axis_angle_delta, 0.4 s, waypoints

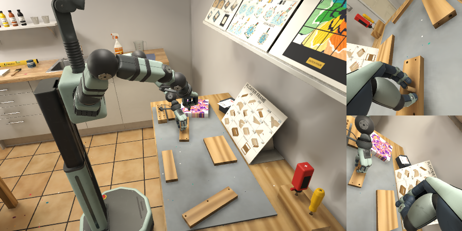R 502 -267 313, 0 0 -100, 82 58 0, 0, tips 18 37 68, 15 40 105, 5 37 63, -9 34 56. L 529 -39 51, -1 1 -100, -35 94 1, 20, tips 13 -23 104, 20 -56 106, 5 -56 105, -8 -34 55. Base. Camera 195 -1076 816, 23 82 -53, 95 -31 -7

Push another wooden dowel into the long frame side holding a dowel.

right position: 0.0 0.0 0.0; thumb: 0.0 0.0 0.0; index: 0.0 -0.1 0.0; middle: 0.0 0.0 0.0; ring: 0.0 0.0 0.0
left position: 0.0 0.0 1.1; gripper: 2.0; thumb: 0.0 0.0 0.0; index: 0.0 0.0 0.0; middle: 0.0 0.1 0.0; ring: 0.0 0.0 0.0
base: 0.0 0.0 0.0
